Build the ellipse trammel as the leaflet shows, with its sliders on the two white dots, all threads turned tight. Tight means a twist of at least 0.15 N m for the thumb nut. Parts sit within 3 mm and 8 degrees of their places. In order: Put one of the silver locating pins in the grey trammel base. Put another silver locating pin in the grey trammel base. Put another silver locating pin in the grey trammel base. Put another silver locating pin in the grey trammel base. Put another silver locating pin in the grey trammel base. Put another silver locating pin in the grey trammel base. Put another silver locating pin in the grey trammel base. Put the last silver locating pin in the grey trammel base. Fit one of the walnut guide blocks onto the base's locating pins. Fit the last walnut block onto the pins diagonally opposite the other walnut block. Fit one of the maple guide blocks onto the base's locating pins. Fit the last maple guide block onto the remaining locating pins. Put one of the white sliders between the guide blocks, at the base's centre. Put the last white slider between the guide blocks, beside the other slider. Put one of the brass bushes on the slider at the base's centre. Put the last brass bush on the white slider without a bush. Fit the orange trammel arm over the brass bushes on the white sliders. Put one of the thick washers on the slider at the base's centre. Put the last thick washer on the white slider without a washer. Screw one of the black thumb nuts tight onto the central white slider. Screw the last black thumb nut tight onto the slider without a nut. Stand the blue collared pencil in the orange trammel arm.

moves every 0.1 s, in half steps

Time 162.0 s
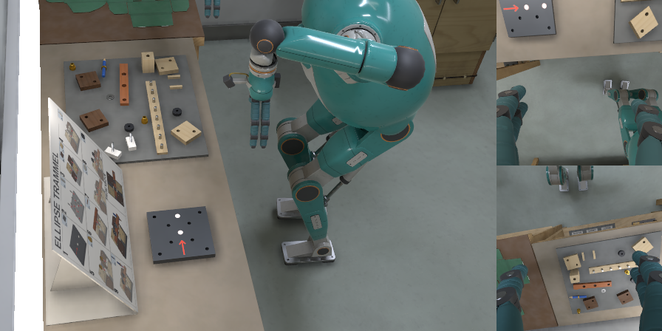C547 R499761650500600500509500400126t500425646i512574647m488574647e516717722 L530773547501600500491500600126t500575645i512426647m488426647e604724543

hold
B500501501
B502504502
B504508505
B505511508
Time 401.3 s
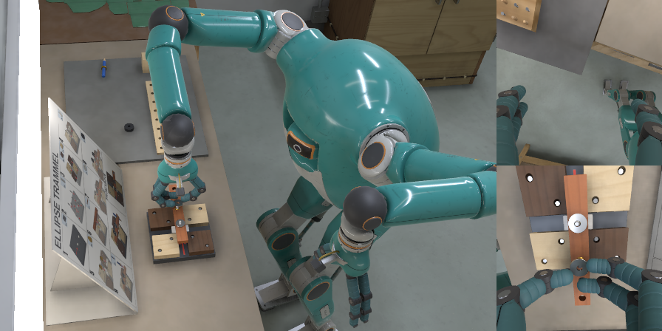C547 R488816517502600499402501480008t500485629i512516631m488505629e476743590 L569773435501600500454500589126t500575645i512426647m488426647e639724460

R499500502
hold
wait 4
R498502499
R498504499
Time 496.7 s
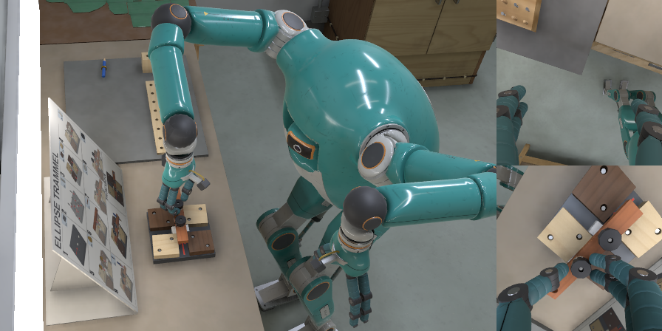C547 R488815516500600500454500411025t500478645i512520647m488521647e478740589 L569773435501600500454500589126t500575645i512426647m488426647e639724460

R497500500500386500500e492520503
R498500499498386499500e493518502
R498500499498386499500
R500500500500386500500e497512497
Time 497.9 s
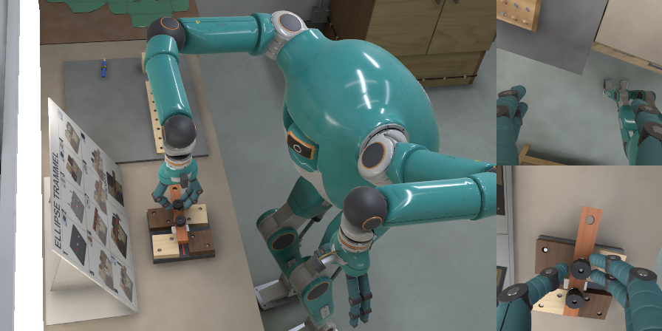C547 R488815515499600500586500552025t500478645i512520647m488521647e475751589 L569773435501600500454500589126t500575645i512426647m488426647e639724460

R501500498500434500500i500495500m500495500
Rt500504500i500495500m500495500
R500500500500496500500t500504500i500495500m500499500
Rt500504499i500497499m500496499
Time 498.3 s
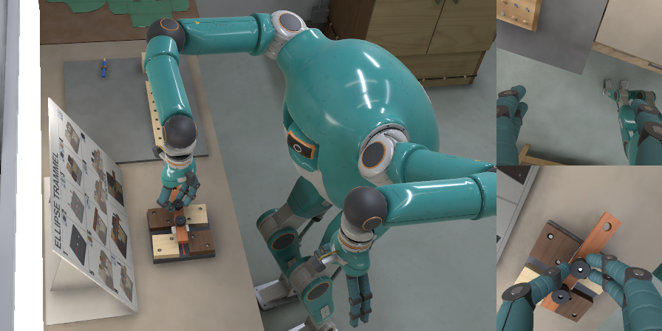C547 R488815515499600500567500575018t500481646i512516647m488518647e475751589 L569773435501600500454500589126t500575645i512426647m488426647e639724460

Rt500513495i500491497m500489496
Rt500516493i500489495m500486495
hold
R500500500500508500500t500516494i500488496m500485495
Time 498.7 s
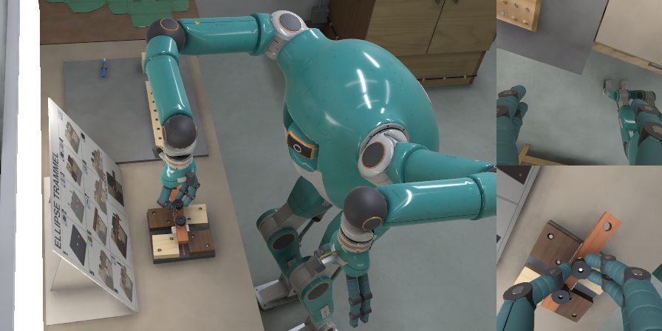C547 R488815515499600500567500575015t500483645i512515646m488517647e475751589 L569773435501600500454500589126t500575645i512426647m488426647e639724460

R500500500500548500500
R499500502500590500500e502490501
R499500502500608500500
R499502502500610500500t500517492i500488495m500485494
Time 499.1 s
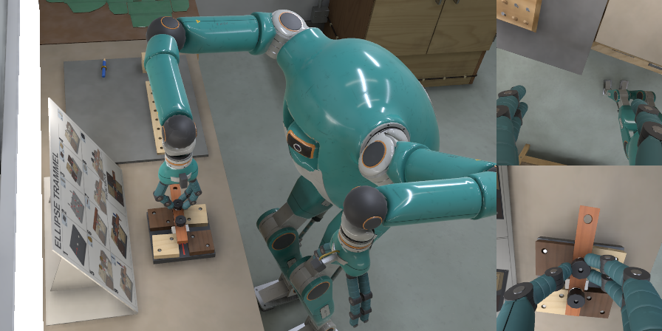C547 R488815515500600501596500527014t500484645i512514646m488516647e475750589 L569772435501600500454500589126t500575645i512426647m488426647e639724460

R499502502500610500500t500519491i500486494m500483493e502488501
R499500502500612500500t500521490i500484493m500482492
R500500500502612501500t500522489i500483493m500481492e503486497
R500500500502604501500
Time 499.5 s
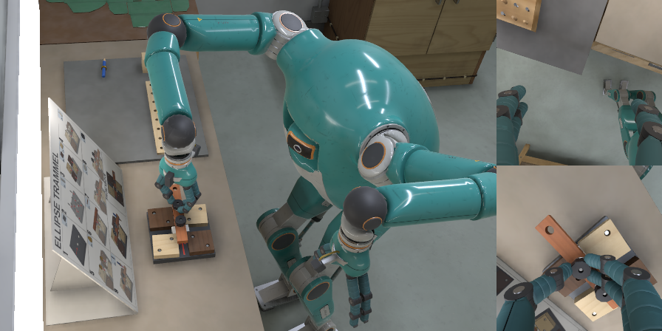C547 R488815516500600501585500447014t500484645i512514646m488516647e475747589 L569773435500600500454500589126t500575645i512426647m488426647e639724460

R500502500500564500500
R499502502500522500500t500519491i500485494m500483493
R499500502500504500500t500516493i500488495m500486494
Rt500515494i500489496m500486495
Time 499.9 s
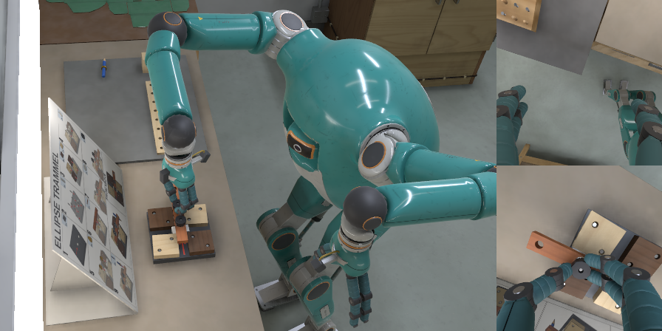C547 R488815516500600501566500425014t500484645i512514646m488516647e476747589 L569773435501600500454500589126t500575645i512426647m488426647e639724460

hold
hold
R500502500500542500500m500486495e505488497
R502502501500586500500
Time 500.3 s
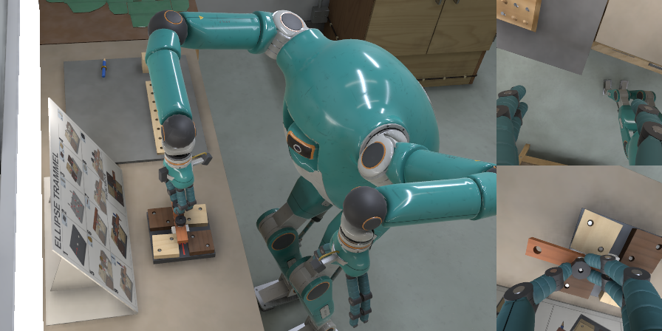C547 R488815516500600500556500417014t500484645i512514646m488516647e476746589 L569773435501600500454500589126t500575645i512426647m488426647e639724460

R503500500502600501500t500516493i500488495
R503502500502602501500e507482498
R503502500500602500500
R503502500500602500500t500515493i500489496
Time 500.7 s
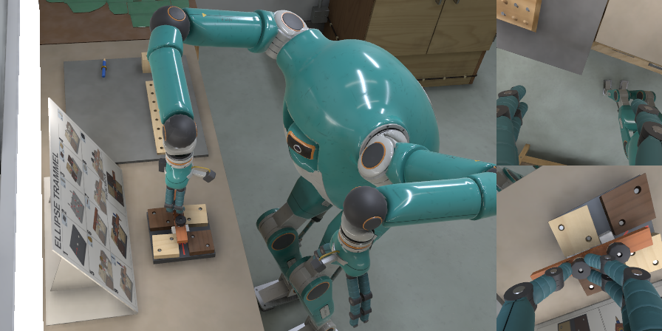C547 R488815516500600500473500404014t500484645i512514646m488516647e477742589 L569773435501600500454500589126t500575645i512426647m488426647e639724460

R503502500500602500500e508480497
R503502500500602500500
R501502498500602500500
R501502498501602498500e510482495
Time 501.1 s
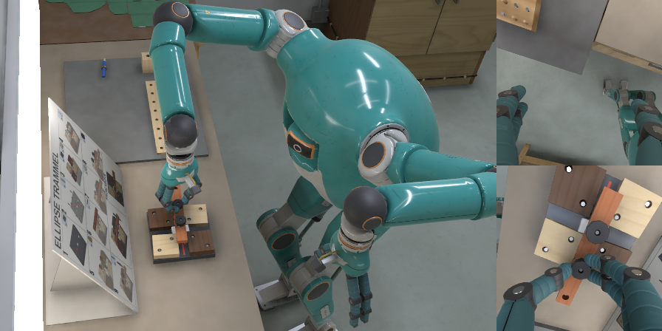C547 R489815516500600500413500450014t500484645i512514646m488516647e479739588 L569773435501600500454500589126t500575645i512426647m488426647e639724460

R503502497501602498500t500517492i500487495m500484494
R503502497502602501500t500519491i500486494m500483493
R501502498502602501500t500521490i500484493m500481492e512480495
R501502498500594500500
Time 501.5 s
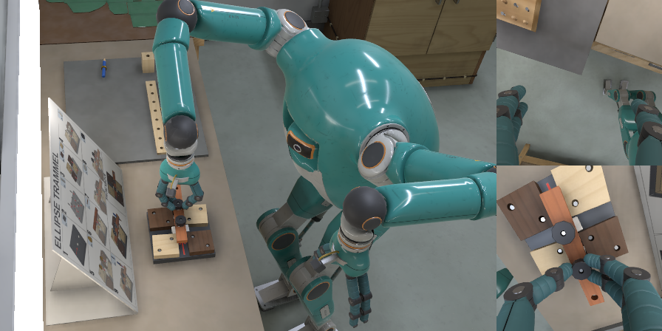C547 R488815515500600500403500524013t500484645i512513646m488516647e481734587 L569773435501600500454500589126t500575645i512426647m488426647e639724460

R501502498500560500500
R503500500i500485494m500480492
hold
hold
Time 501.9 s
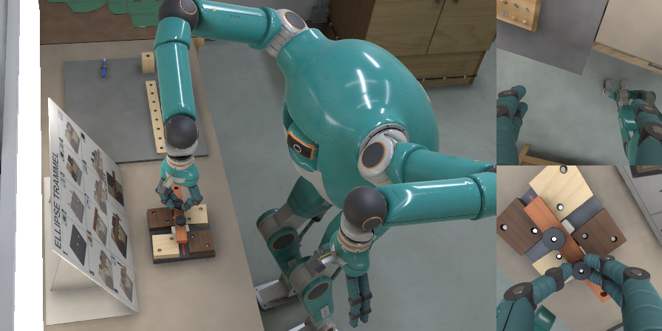C547 R488815515499600500408500540013t500484645i512513645m488517647e482733586 L569773435501600500454500589126t500575645i512426647m488426647e639724460

hold
hold
hold
hold
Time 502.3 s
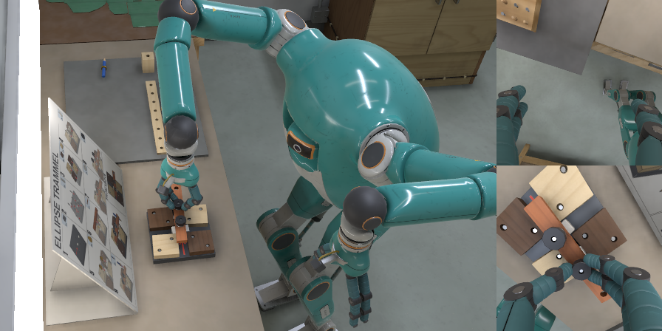C547 R488815515499600500408499540013t500484645i512513645m488517647e482733586 L569773435501600500454500589126t500575645i512426647m488426647e639724460

hold
hold
hold
hold
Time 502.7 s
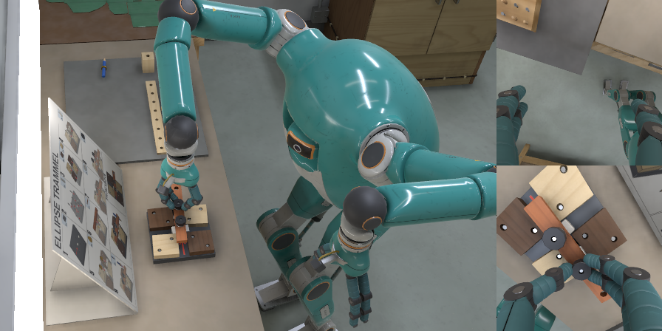C547 R488815515499600500408499540013t500484645i512513645m488517647e482733586 L569773435501600500454500589126t500575645i512426647m488426647e639724460

hold
hold
hold
hold
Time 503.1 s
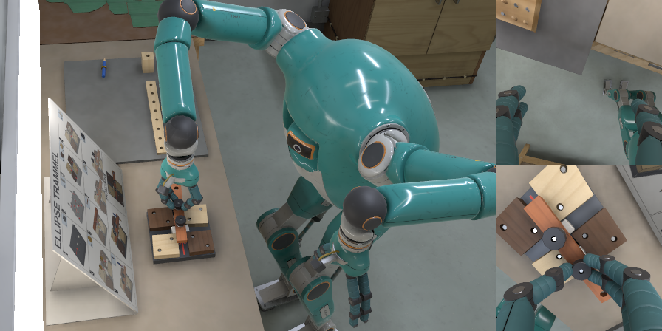C547 R489815515499600500408499540013t500484645i512513645m488517647e482733586 L569773435501600500454500589126t500575645i512426647m488426647e639724460

hold
hold
R503502500500478500500
R503502500498456499500
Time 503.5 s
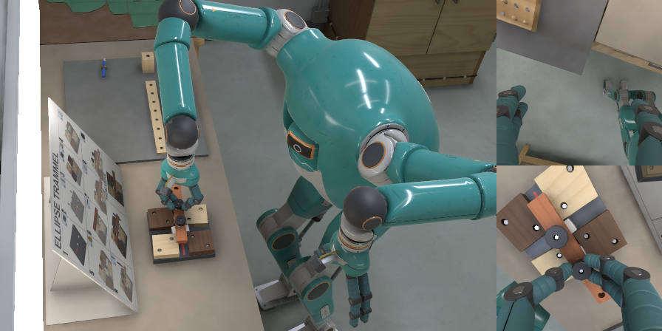C547 R489815515499600500404499529013t500484645i512513646m488517647e482733586 L569773435501600500454500589126t500575645i512426647m488426647e639724460

R503502500500448497500e495508503
R503502500501450498500t500516493i500489496m500485494
R502502501500468500500t500506498i500496499m500495498
Rt500499500i500501500m500501500
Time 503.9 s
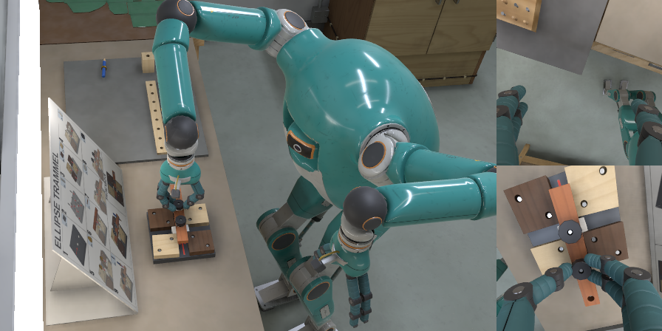C547 R489815515500600500400500502015t500484645i512515646m488517647e481735587 L569773435501600500454500589126t500575645i512426647m488426647e639724460

Rt500498500i500501500m500502500
Rt500497500i500502500m500503500
R500502500t500496500i500503500m500504500
hold
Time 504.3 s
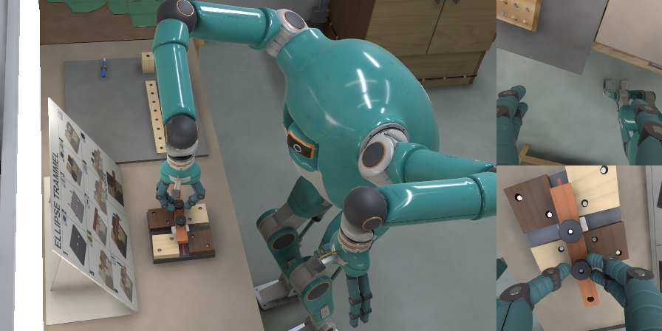C547 R489816515500600500400500501022t500480645i512518646m488521647e481735587 L569773435501600500454500589126t500575645i512426647m488426647e639724460

Rt500499500i500502499
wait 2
Rt500499500i500502501
Rt500498500i500502501
Ri500502501
R500498500
R500488500
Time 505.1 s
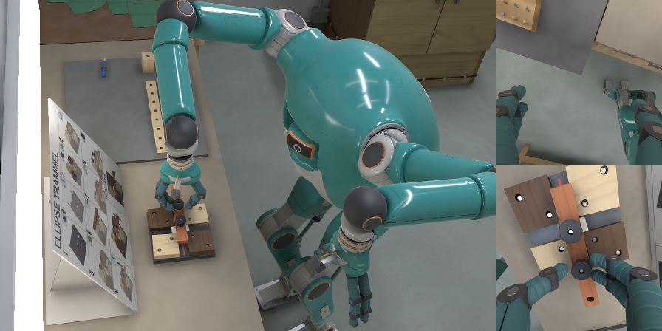C547 R489815515500600500400500501026t500478645i512521646m488522647e481735587 L569773435501600500454500589126t500575645i512426647m488426647e639724460

R500476500
R500472500
R500474500i500501501
R500484500
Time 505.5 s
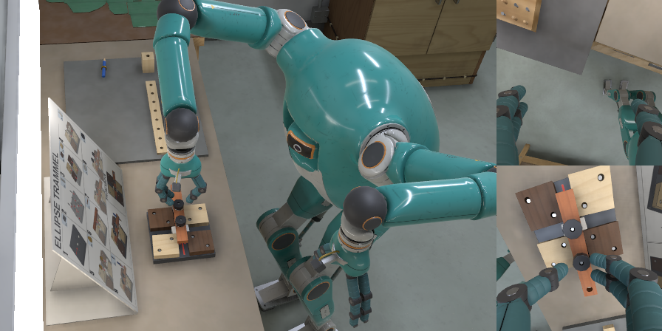C547 R489809515500600500400500501027t500477645i512522647m488522647e481733588 L569773435501600500454500589126t500575645i512426647m488426647e639724460

Ri500501500
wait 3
R500500500t500497502i500503501m500503501
Rt500484505i500515504m500515504
Rt500466505i500533504m500533504
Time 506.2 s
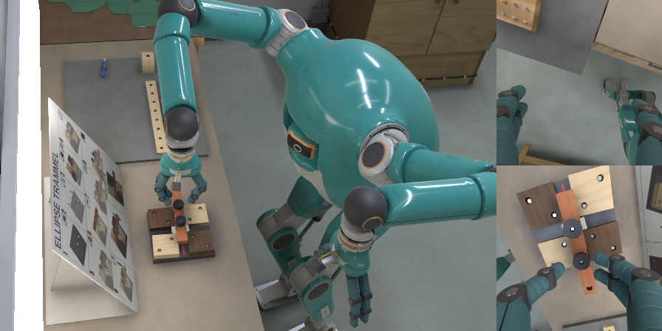C547 R489809515500600500400500501045t500468649i512530649m488530650e481732588 L569773435501600500454500589126t500575645i512426647m488426647e639724460

Rt500460500i500540500m500540500
Rt500465496i500537496m500537496
Rm500524495
Rt500487497i500512497m500512497
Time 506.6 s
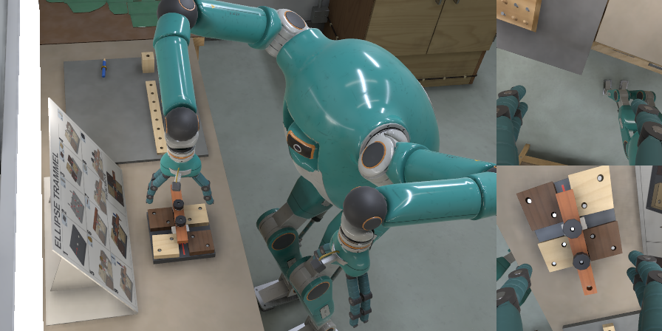C547 R489809515500600500400500501125t500429647i512571647m488572647e481732588 L569773435501600500454500589126t500575645i512426647m488426647e639724460

Rt500493498
Rt500497499
hold
R499492502t500509500i500492500m500492500
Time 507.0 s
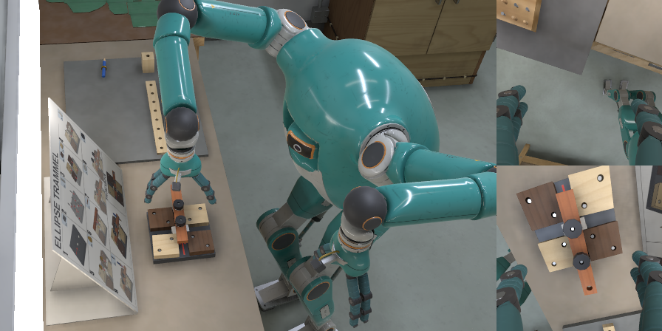C547 R489809515500600500400500501126t500425645i512573647m488574647e481732588 L569773435501600500454500589126t500575645i512426647m488426647e639724460

R497478503t500512500i500488500m500488500
R494468513500498500500t500512500i500489500m500489500
R485468529t500509499i500490499m500490499
R475476550t500507500i500490500m500490500e488482553
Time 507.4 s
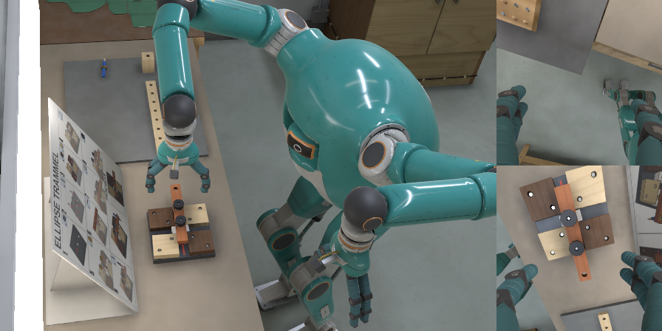C547 R487803520500600500400500500101t500439646i512558647m488558647e481730592 L569773435501600500454500589126t500575645i512426647m488426647e639724460

R465488568500498500500t500506500i500489500m500489500e484486568
R460498577t500506500i500488500m500489500e480496575
R458504583500498500500t500507500i500489498m500489498e482500579
R458510585t500507500i500489493m500489493e485504582
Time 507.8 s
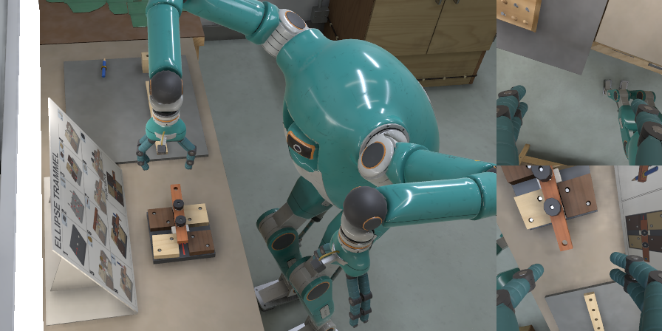C547 R478802537500600499400500499080t500447646i512544646m488545646e477728609 L569773435500600500454500589126t500575645i512426647m488426647e639724460

R460510584501498498500t500508500i500488487m500488488e489506580
R457510584t500508497i500488486m500488486e493508581
R457510584502498501500t500509494i500489490m500489490
R458510583502496501500t500509491i500490496m500490495
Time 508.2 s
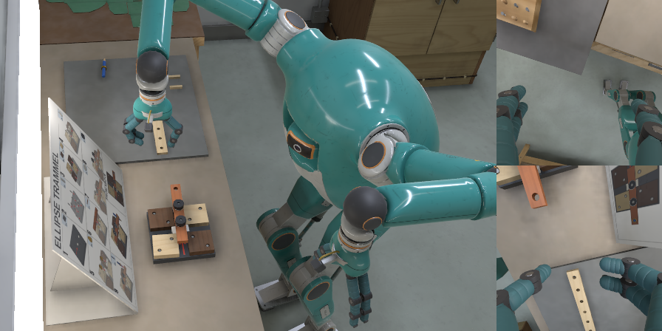C547 R470804554500600500400500498057t500456643i512530632m488531632e475730627 L569773435500600500454500589126t500575645i512426647m488426647e639724460

R458508583t500511488i500491499m500490499
R457510584t500511490i500495500m500495500
R457510584500498500500t500509493i500495500m500495500e516512574
R460510584t500507497i500495500m500495500
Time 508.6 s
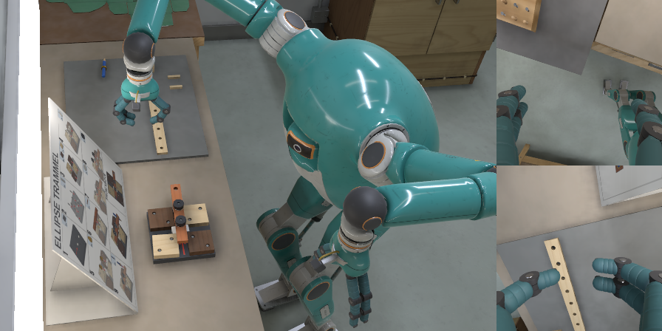C547 R459807575500600499400500496034t500471630i512522631m488522631e478734644 L569773435501600500454500589126t500575645i512426647m488426647e639724460

R458508583500498500500t500505499
R457508584t500505500
R458508583500498500500t500503500m500500499
R458510583t500505498i500497498m500497498
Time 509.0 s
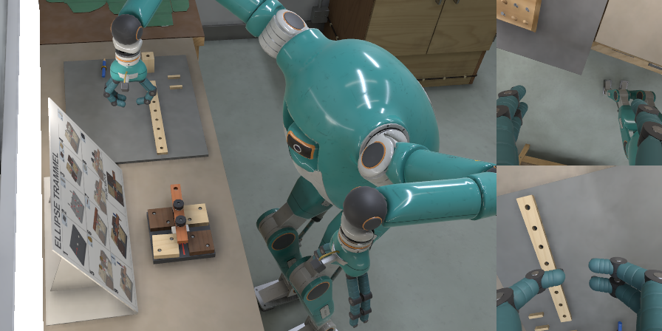C547 R450809594500600499400500494025t500476630i512518631m488519630e482738659 L569773435500600500454500589126t500575645i512426647m488426647e639724460

R458510583502498501500t500503500i500499500m500499500
R458508583t500503499i500498499m500498499e524510539
R457510584501498498500t500507497i500495498m500494498e523510535
R458508583500498500500t500502500i500499500m500499500e519510530
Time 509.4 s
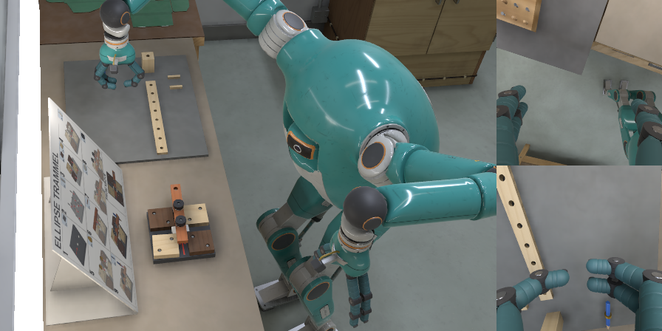C547 R441811612501600500400501493015t500482627i512515629m488515629e488741668 L569773435500600500454500589126t500575645i512426647m488426647e639724460

R457510584502498501500i500502501m500502501
R457510584502498501500
R458512583500498500500t500499501
R459514578500498500500
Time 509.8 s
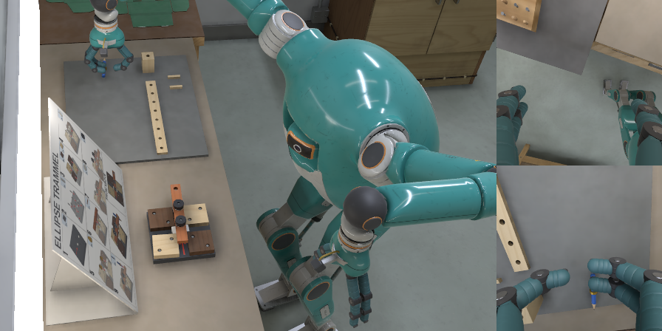C547 R431813631501600500400501491019t500481629i512517630m488517630e491744674 L569773435501600500454500589126t500575645i512426647m488426647e639724460

R462520572
R469528561502498501500
R479536543
R486538525
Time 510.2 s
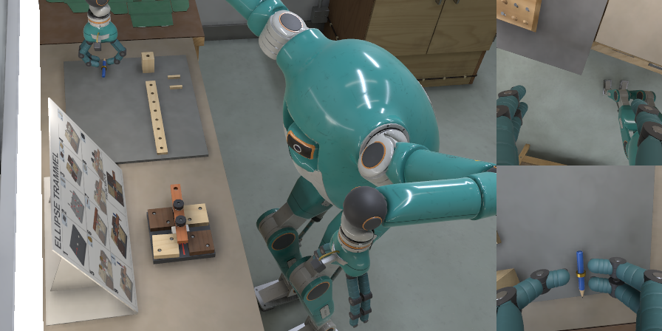C547 R426820643500600500401500490019t500481629i512517630m488518630e492746675 L569773435501600500454500589126t500575645i512426647m488426647e639724460

R492536509
R499526502
hold
hold
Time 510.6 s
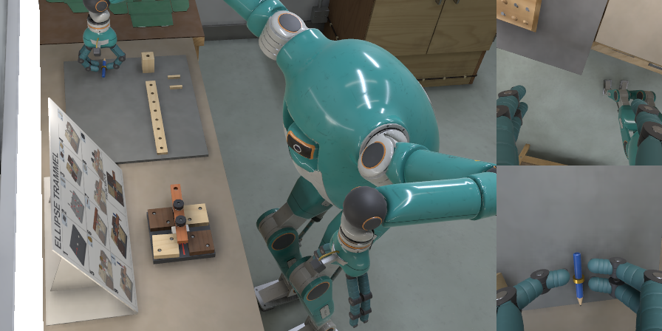C547 R425824644500600501401500490019t500481629i512517630m488518630e491747674 L569773435501600500454500589126t500575645i512426647m488426647e639724460

hold
hold
hold
R500514500
R502526501500498500500
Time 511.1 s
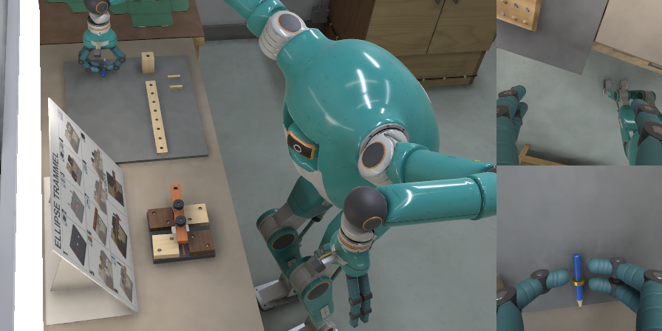C547 R425826644500600500401500490019t500481629i512517630m488518630e491747674 L569773435501600500454500589126t500575645i512426647m488426647e639724460

R503528500
R501524498
R500514500
hold
Rm500501501
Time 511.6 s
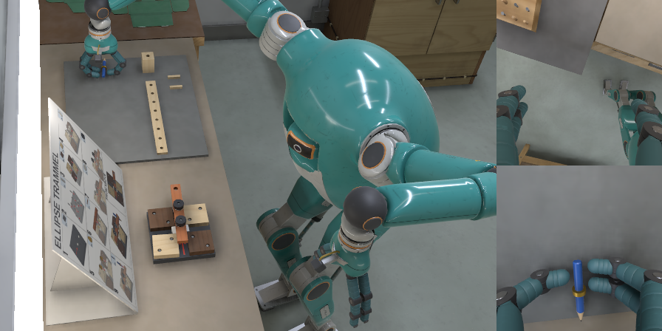C547 R425830644500600500401500489019t500481629i512517630m488517630e490748674 L569773435501600500454500589126t500575645i512426647m488426647e639724460

Rt500505501i500497501m500497501
Ri500496501m500496501
Rt500505500i500495500
Rt500504500i500495500m500495500
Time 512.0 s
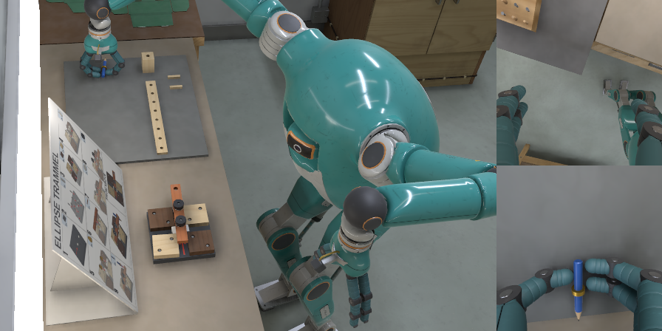C547 R425830643500600500401500489013t500485630i512515631m488515631e490748674 L569773435501600500454500589126t500575645i512426647m488426647e639724460

Rt500503500i500495500m500495500
Rt500503500i500495500m500495500
Rt500499500i500495500m500495500
Rt500500499i500499499m500499499
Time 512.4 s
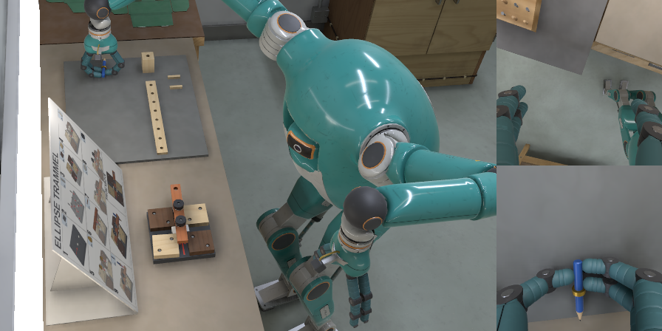C547 R425830643500600500401500489007t500486630i512510631m488511631e490748674 L569773435501600500454500589126t500575645i512426647m488426647e639724460

Rt500502498i500498499m500499499
Rt500504497i500498498m500499498
Rt500504498m500498499
Ri500497499
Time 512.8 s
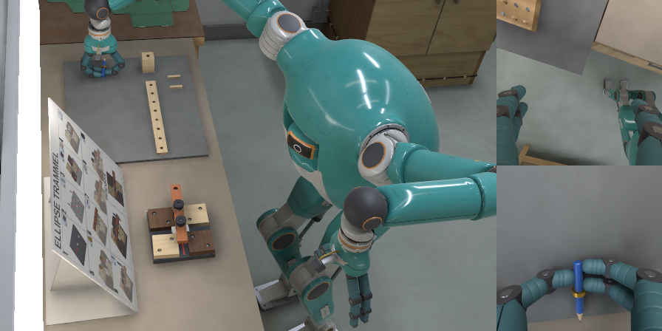C547 R425830643500600500401500489006t500487628i512511630m488511630e490748674 L569773435501600500454500589126t500575645i512426647m488426647e639724460

Rt500503499
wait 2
R502494501
R502486501
R500482500t500502499
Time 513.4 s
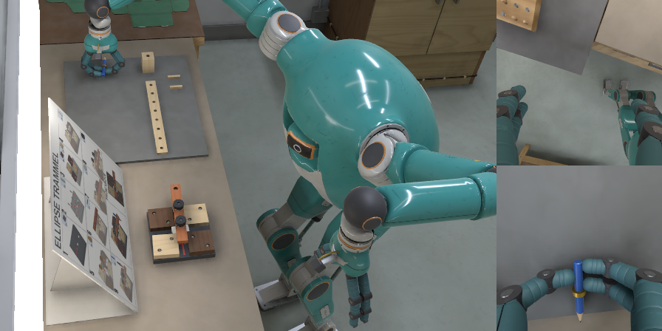C547 R425829644500600500401500489006t500487629i512511630m488511630e490748674 L569773435501600500454500589126t500575645i512426647m488426647e639724460

R500480500t500502500i500498499
R500470500
R500456500497500500500
R501440498486502498500t500502499m500499500
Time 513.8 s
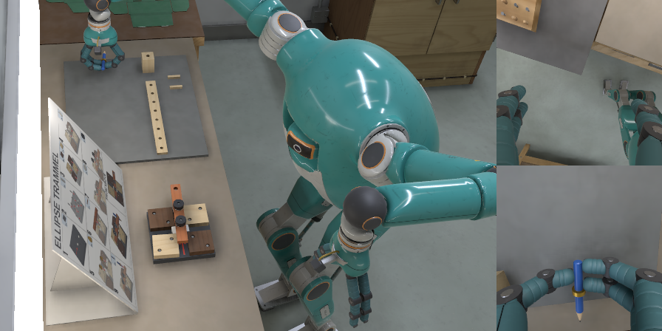C547 R425822644500600500401500489006t500487630i512511630m488511630e492747675 L569773435501600500454500589126t500575645i512426647m488426647e639724460

R504426495474504496500
R513420479470506498500
R522422459470506498500
R533440436469506497500
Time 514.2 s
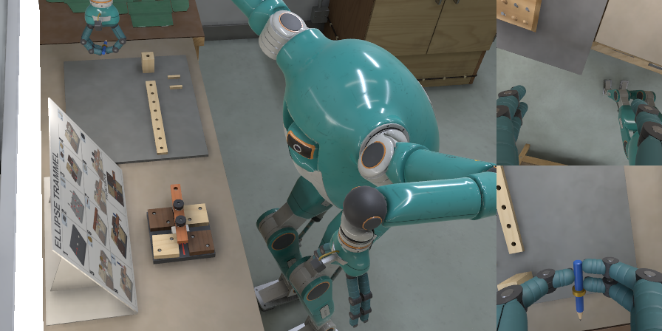C547 R428805638501598479400499493007t500487630i512511630m488511631e497746680 L569773435501600500454500589126t500575645i512426647m488426647e639724460

R542462423469506497500
R547480414469506500500t500503498i500497499m500498499
R547490411469506500500m500497499
R547494411469506500500
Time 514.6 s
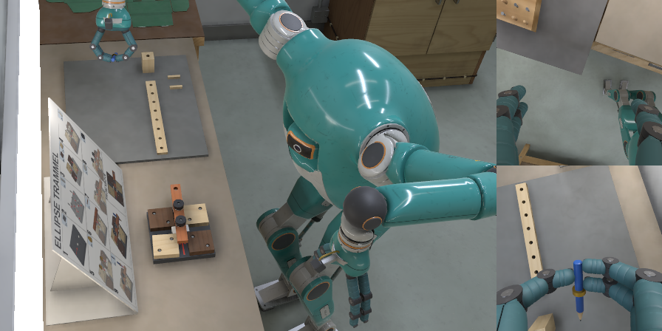C547 R438799619500590456400499498006t500487629i512510631m488511630e502746684 L569773435501600500454500589126t500575645i512426647m488426647e639724460

R548494410469506500500t500504498i500496498
R548494410467506498500e514510515
R548494410467506501500e511516512
R548494410467506501500e509510508
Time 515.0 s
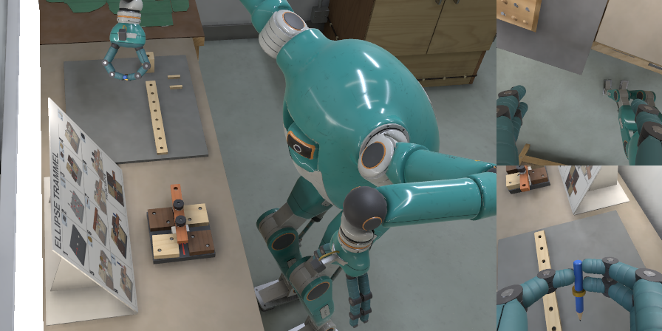C547 R448797599497577437400499503006t500487629i512510630m488511631e505748687 L569773435501600500454500589126t500575645i512426647m488426647e639724460

R548496410467506501500
R548496410469506502500
R548496410469506502500
R547498408466506503500
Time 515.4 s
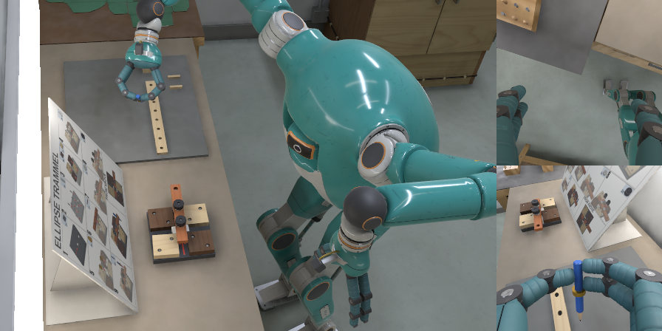C547 R459796578493560421400498508006t500487629i512510630m488511631e504748686 L569773435501600500454500589126t500575645i512426647m488426647e639724460

R546496413468506504500
R533498436479506503500
R521500460486504501500
R516498469489502501500t500503499i500497499
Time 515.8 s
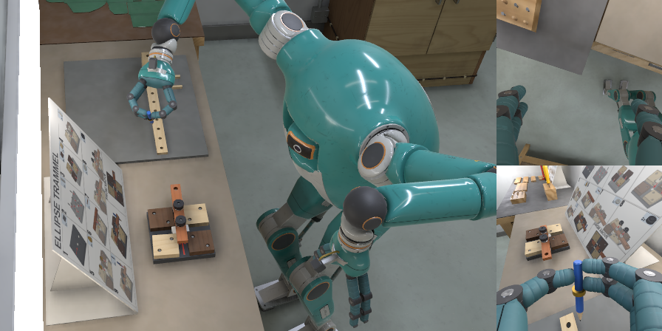C547 R466794563488545412401498512006t500487629i512510630m488511631e499747682 L569773435501600500454500589126t500575645i512426647m488426647e639724460

R515500471490502502500t500502499m500498499
R515500471490502502500
R516500469489502501500e480480475
R525496456485502503500e468458451
